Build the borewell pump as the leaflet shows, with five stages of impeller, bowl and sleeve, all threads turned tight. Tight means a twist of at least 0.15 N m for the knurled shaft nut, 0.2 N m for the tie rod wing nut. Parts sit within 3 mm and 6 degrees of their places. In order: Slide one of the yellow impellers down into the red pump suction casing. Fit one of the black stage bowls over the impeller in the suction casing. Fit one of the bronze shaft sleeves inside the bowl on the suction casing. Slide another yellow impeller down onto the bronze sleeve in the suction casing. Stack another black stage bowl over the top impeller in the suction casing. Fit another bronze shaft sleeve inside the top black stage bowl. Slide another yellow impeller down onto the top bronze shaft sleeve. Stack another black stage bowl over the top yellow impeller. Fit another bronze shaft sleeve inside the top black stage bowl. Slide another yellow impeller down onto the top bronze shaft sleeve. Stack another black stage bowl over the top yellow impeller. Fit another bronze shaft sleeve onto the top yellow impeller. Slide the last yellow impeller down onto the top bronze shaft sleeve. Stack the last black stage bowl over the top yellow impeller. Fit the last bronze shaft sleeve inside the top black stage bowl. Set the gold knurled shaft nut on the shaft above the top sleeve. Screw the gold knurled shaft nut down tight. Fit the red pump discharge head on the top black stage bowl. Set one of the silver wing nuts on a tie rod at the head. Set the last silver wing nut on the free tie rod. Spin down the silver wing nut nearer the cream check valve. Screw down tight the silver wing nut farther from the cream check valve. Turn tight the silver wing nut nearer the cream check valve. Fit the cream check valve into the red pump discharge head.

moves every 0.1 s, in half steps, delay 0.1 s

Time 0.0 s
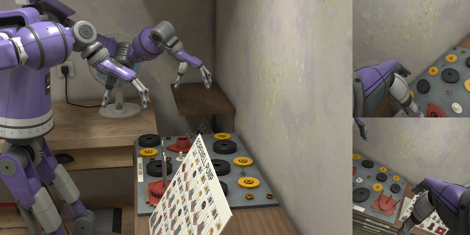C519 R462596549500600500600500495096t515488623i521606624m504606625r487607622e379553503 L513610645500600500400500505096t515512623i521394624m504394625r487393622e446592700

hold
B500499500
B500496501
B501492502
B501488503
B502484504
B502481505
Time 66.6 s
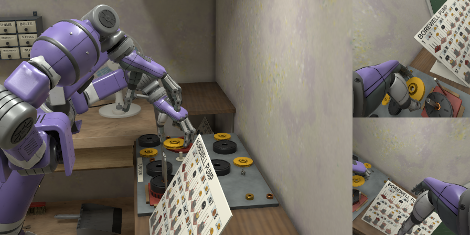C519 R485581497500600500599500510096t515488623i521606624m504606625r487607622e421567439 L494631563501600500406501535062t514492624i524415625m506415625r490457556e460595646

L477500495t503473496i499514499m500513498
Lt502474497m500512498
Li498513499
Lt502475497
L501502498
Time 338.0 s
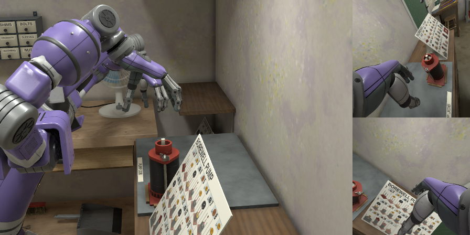C519 R485581497500600500599500510096t515488623i521606624m504606625r487607622e422566439 L479616605500600500424500565050t515485625i524421625m506421625r490460566e418599673

hold
hold
hold
hold
hold
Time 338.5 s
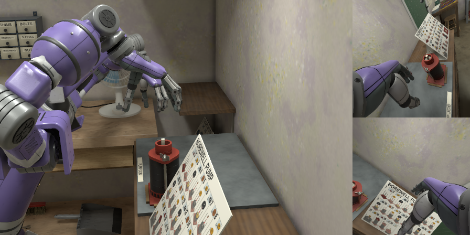C519 R485581497500600500599500510096t515488623i521606624m504606625r487607622e422566439 L479616605500600500424500565050t515485625i524421625m506421625r490460566e418599673

done
